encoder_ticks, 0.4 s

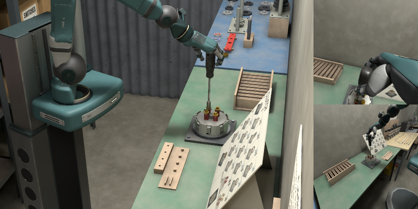R joints -38 -3 128 10 41, 421 323 289, -5 46 -89, 99 11 0, 44, tips 16 17 125, 24 76 125, 7 76 126. Torso joints 663. Base. Camera 1182 -1097 1041, -50 71 -50, 83 56 -2
1617,2010,3507,2162,2514,44,16,17,125,24,76,125,7,76,126,663,0,0,2048

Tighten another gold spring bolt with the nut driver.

1591,2159,3204,2589,2039,55,16,12,124,24,80,125,7,82,125,663,0,0,2048
